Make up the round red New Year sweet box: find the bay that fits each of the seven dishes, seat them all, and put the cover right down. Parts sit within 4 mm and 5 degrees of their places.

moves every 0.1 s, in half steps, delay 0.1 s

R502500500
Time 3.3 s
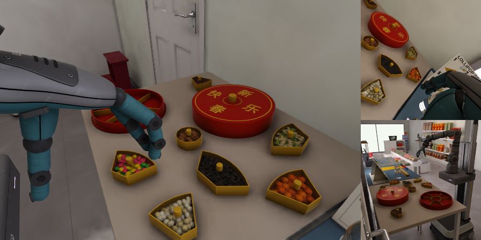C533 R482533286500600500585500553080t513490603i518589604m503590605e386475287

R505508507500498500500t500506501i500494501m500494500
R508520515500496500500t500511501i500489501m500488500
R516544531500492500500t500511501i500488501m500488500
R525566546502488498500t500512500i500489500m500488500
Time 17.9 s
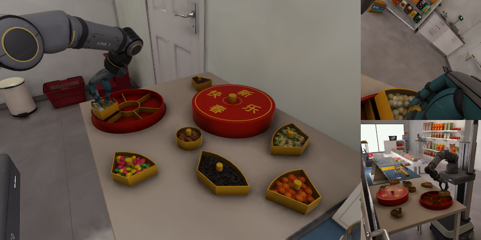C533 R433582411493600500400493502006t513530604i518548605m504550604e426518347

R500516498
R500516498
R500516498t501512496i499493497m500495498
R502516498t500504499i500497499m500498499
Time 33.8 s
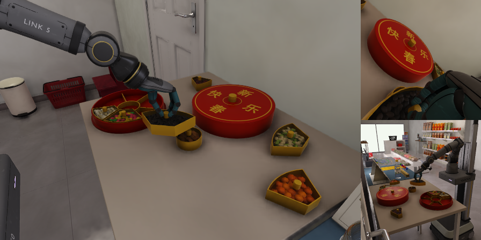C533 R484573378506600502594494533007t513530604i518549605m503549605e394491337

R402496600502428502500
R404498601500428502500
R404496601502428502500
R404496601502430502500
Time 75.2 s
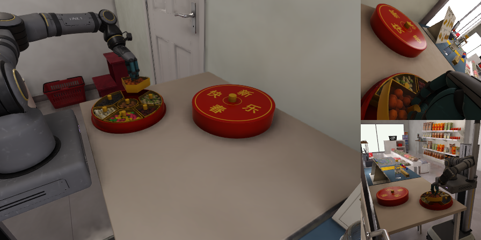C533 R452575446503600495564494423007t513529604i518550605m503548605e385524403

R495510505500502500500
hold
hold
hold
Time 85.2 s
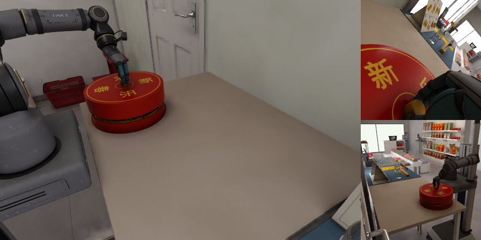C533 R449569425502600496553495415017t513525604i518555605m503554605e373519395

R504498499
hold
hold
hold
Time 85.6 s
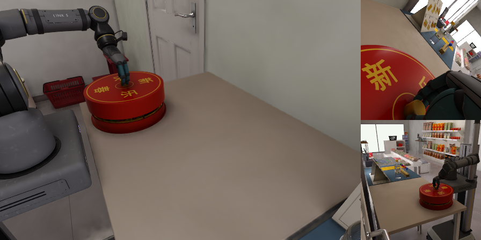C533 R449569425502600496553495415018t512525604i518555605m503555605e374520396

R500506498
R500516498500500502500
R500524498
R502526498
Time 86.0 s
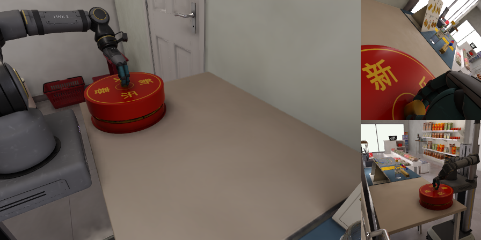C533 R449572425502600496553495415018t512525604i518555605m503555605e374520396

R502526498
R502526500
R502526500
R500524498
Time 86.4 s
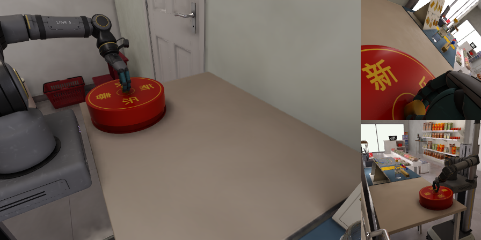C533 R449577425502600495553495415018t512525604i518555605m503555605e374522397

R500520498
R502516498
R502510498
hold
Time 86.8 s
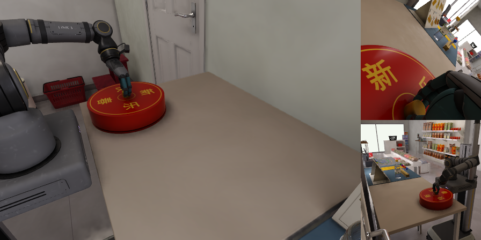C533 R449581425502600495553495415018t512525604i518555605m503555605e374524397

Rt504525490
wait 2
Rt501513496i500492497m500495498
Rt499500500i500499500m500499500
R502496500t500499500i500501500m500501500
R502494500t500499500i500502500m500502500
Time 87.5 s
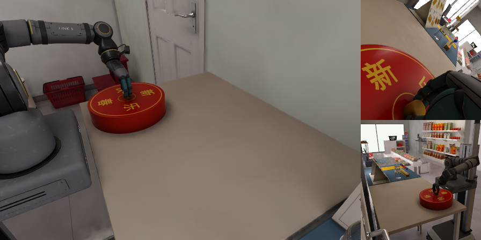C533 R449581425502600495553495415021t512523605i518556605m503555605e374524397

R502486500t500499500i500502500m500502500
R502474498t500498500i500502500m500503500
R502448498t500491500i500508500m500508500e499486496
R500424498t501486500i500514500m500513500
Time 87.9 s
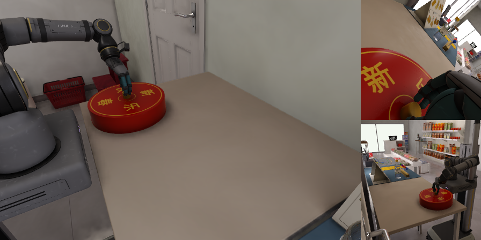C533 R449577425502600496553495415028t512520605i518560605m503560606e374522397

R501398496t501483500i500517500m500516500
R500388490i500511500
R497400469i500505500
R491422452
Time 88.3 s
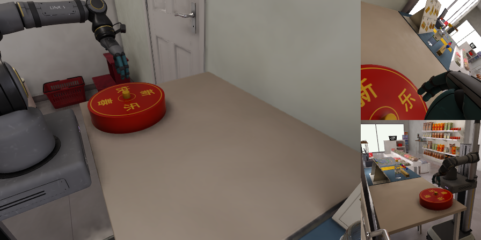C533 R449558423502600496553495415059t513504605i518576605m503575606e373514393

R490450448
R492470458
R498486475
hold
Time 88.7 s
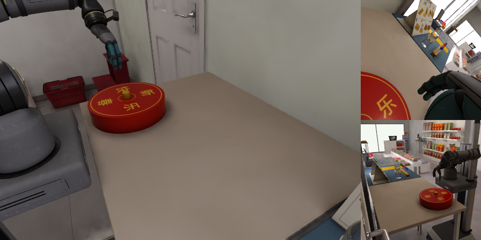C533 R447551416502600496553496415060t513503605i518576605m503576605e370511388

hold
hold
hold
hold
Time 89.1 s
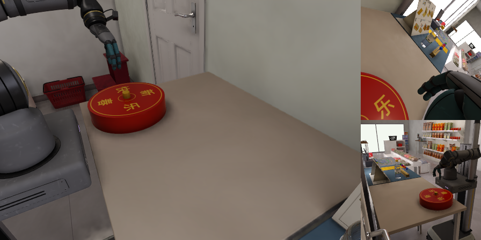C533 R447551415502600495553495415060t513503605i518576605m503576605e370511388

hold
hold
hold
hold
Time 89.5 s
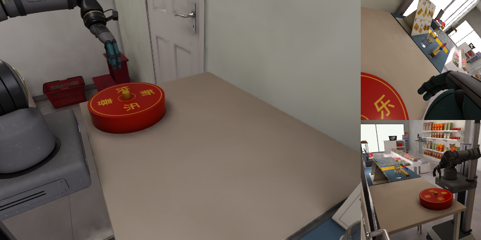C533 R447551415502600495553495415060t513503605i518576605m503576605e370511388

done
